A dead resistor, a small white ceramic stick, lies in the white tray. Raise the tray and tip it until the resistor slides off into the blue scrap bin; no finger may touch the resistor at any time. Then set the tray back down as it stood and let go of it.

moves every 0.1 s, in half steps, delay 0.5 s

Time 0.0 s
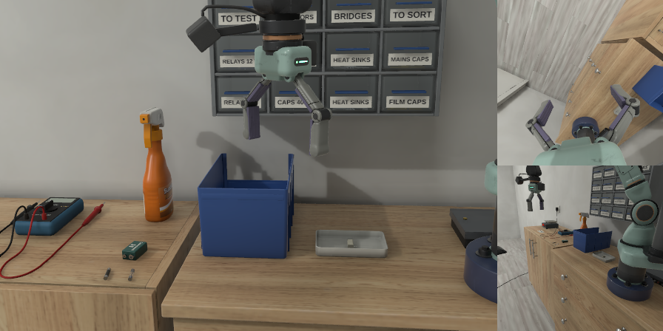C515 R509533393500600500438500579092e568465422

hold
R503506512502504498500
R510518533504508494500
R520532563507516490500
R530546590509522487500
R539554609509528485500
R544560619511530483500
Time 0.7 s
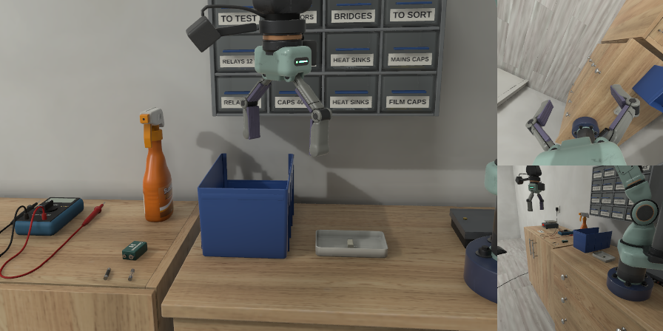C515 R509533394500600500439500579092e568465422

R548562625511532481500
R550562625509530481500
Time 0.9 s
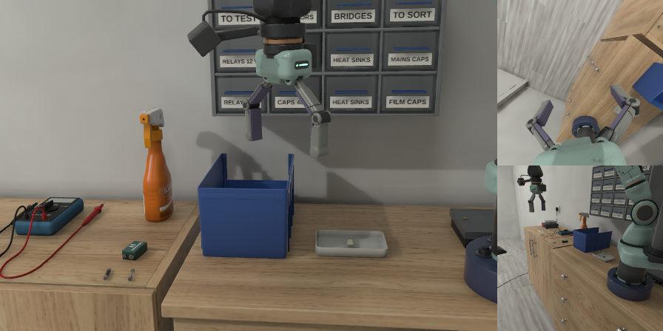C515 R510535397502600502441500581092e568465423

R552564626507530480500
R554564626507530480500
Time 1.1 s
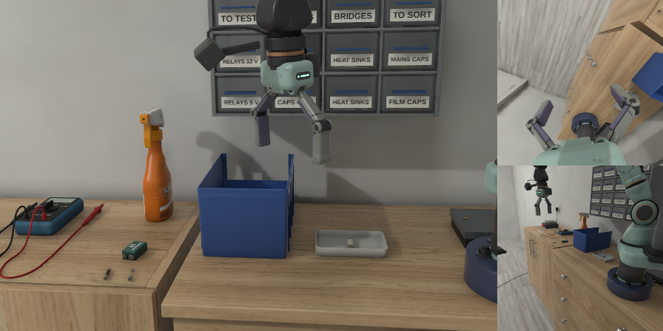C515 R513539406506600504447500585092e569464425

R556564624507530480500
R558566622507530480500
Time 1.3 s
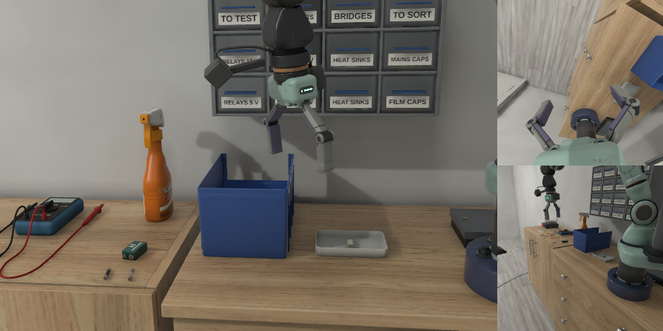C515 R517546418513599506457500590092e569463428

R558568622505530478500
R556570620505530478500
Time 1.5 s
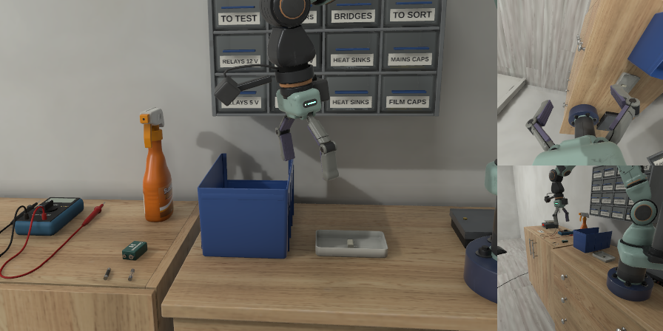C515 R520549425518598507462500593092e568463430

R557572618503530478500
R557574616503530478500
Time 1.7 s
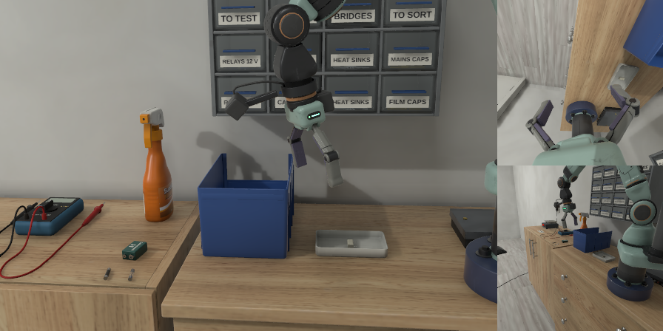C515 R526556438525597507472500596092e566464432

R555578610501532478500
R554582604501532478500
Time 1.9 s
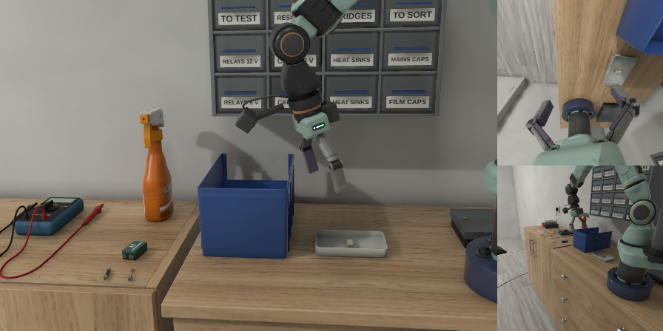C515 R529560445529595506478500598092e563465434

R547576585501530480500
R536566564501524482500
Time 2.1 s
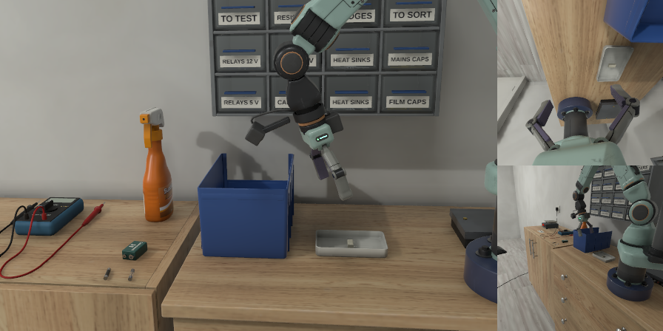C515 R535567457537593504488500599092e558468437

R523548542499518488500
hold
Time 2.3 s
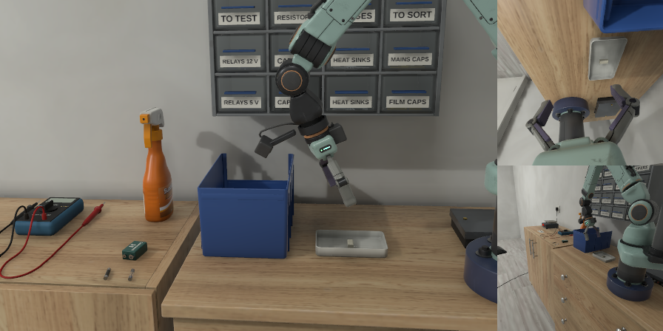C515 R539573466543590501497501600092e553473441

hold
hold
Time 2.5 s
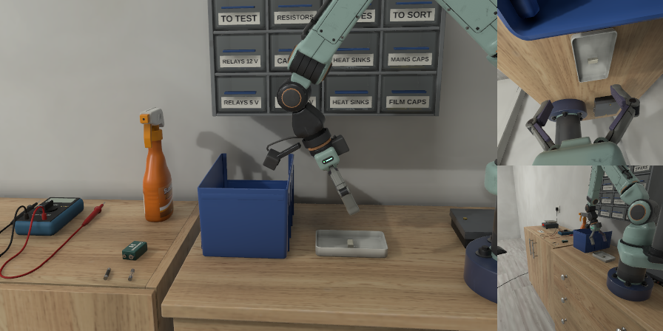C515 R542578471547588498504500600092e547478446

hold
R500504500
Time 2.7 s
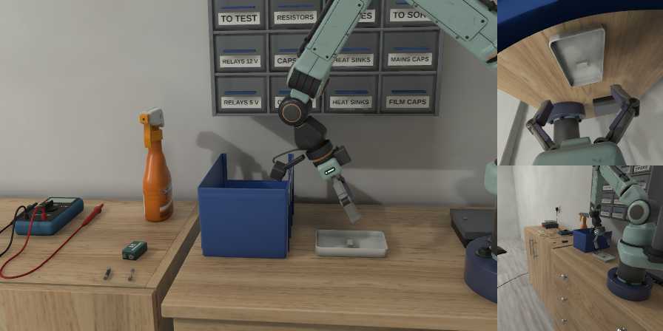C515 R544583475551586495510500600092e544483450

R504518500
R508536501500502500500
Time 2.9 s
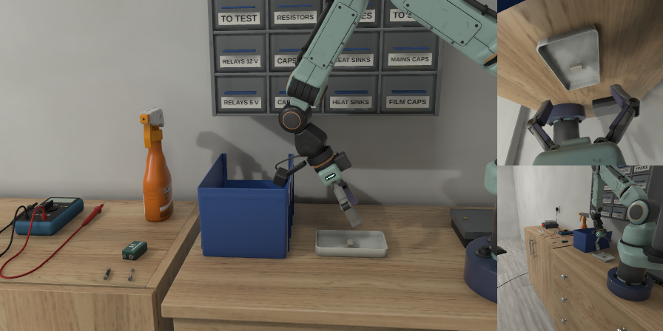C515 R545584477551586494512500599092e543484452

R512548501
R512552501
R510548501
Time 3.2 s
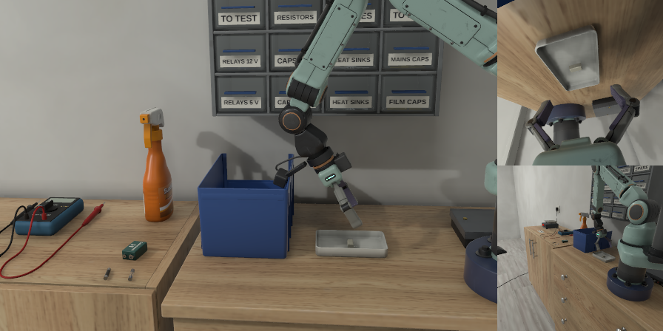C515 R545584477551586494512500599092e543484452

R510542501
R506528500
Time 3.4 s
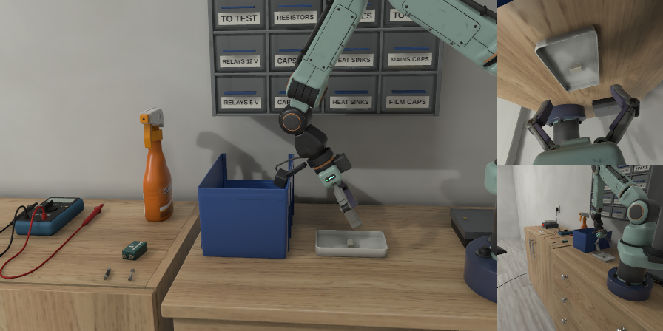C515 R545586477551586494512500599092e542486452

hold
hold
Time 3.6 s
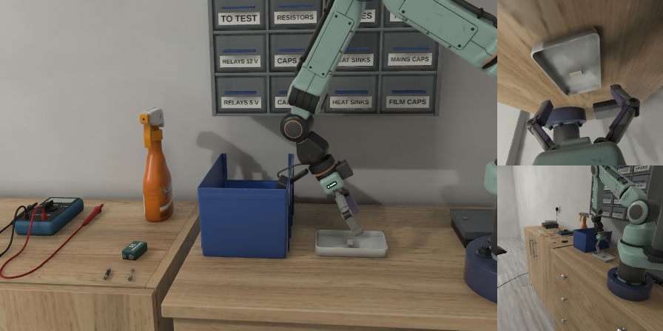C515 R546590477551586493512500599092e541489453

hold
hold
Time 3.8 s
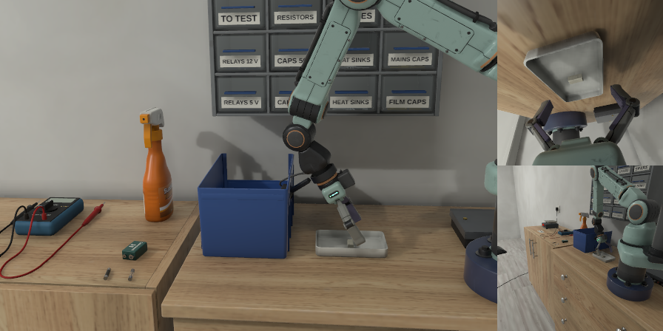C515 R547594477551586493513500599092e539491454

R500500500500500500484
hold
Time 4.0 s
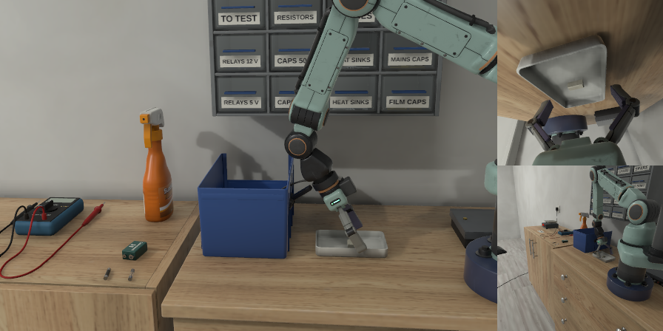C515 R547596477551586493513500599092e539493455

hold
hold
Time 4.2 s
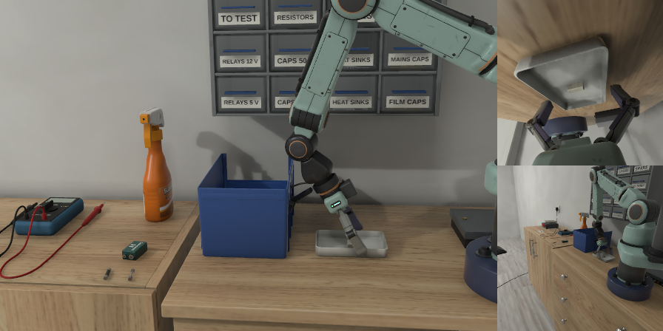C515 R547596477551586493513500599092e538493455

hold
hold
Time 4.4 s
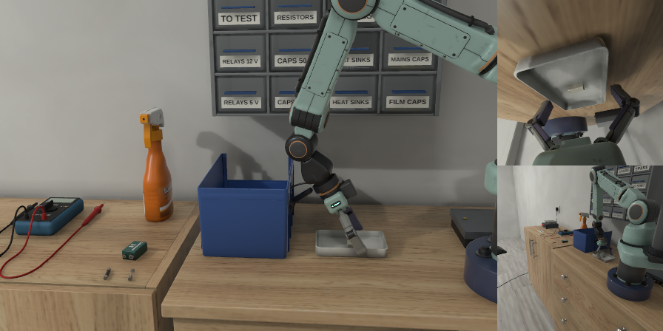C515 R547596477551586493513500599090e538493455

R500500500502500500495
hold
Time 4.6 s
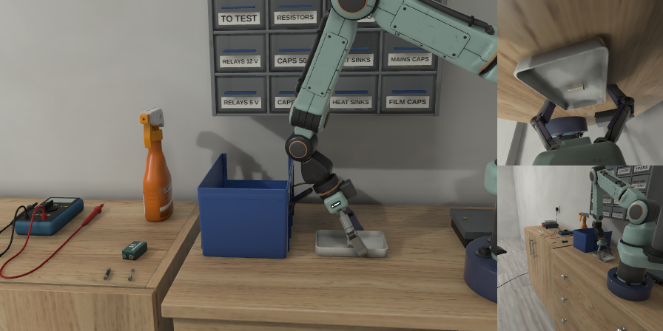C515 R547596477551586493513500599080e538493455

hold
hold
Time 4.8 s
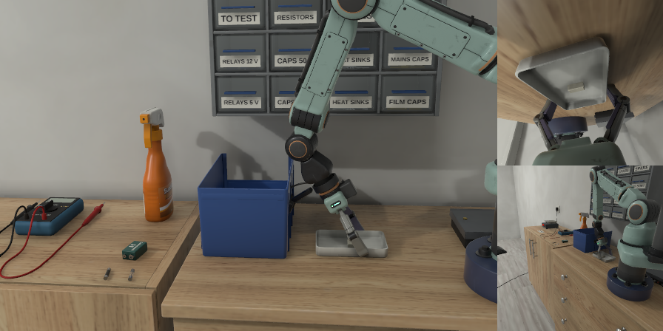C515 R547596477551586493513501599079e538493455

R500478498500502500500
R499452492
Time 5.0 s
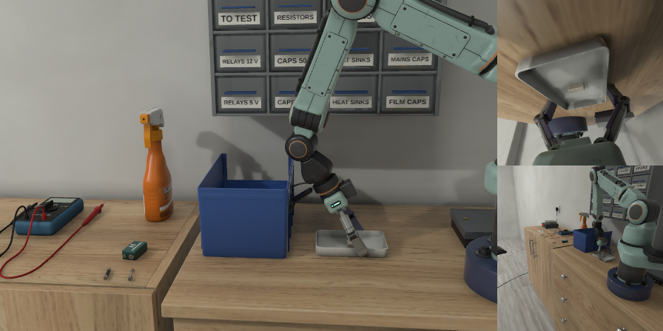C515 R547596477551586493513500599079e538493455

R493418478500508502500
R488396463500514502500
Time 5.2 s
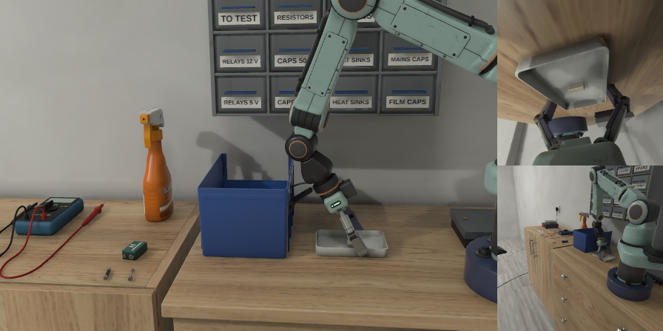C515 R547596477551586494513500599079e538493454

R477384448501522508500
R466382440503530512500
R452390441505536518500
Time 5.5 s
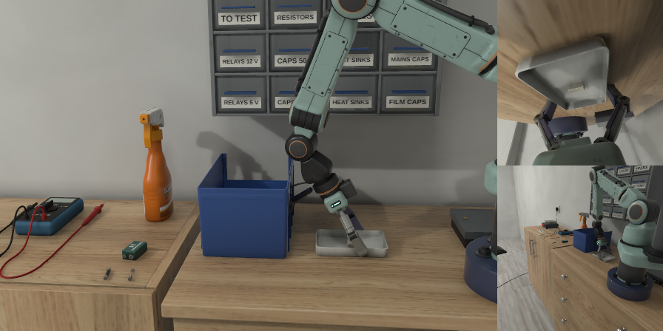C515 R548595477551586493513500599079e540490454

R443400450507540522500
R436414464508540525500
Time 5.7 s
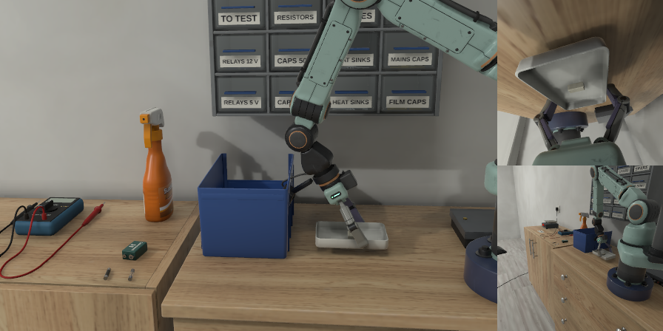C515 R547588475550586493515500599079e544484452

R431424476510540527500
R431434488514540529500
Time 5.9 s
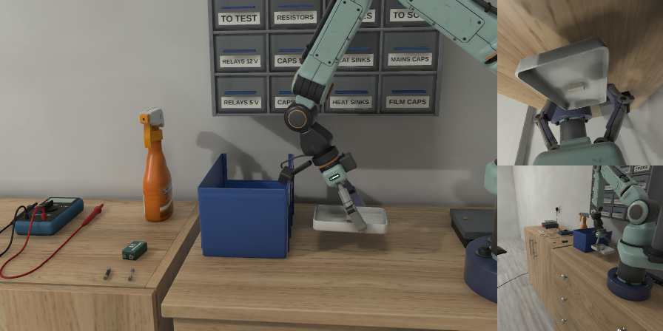C515 R545579471548587490521500598079e550476450

R430440496516540529500
R432448504518538527500
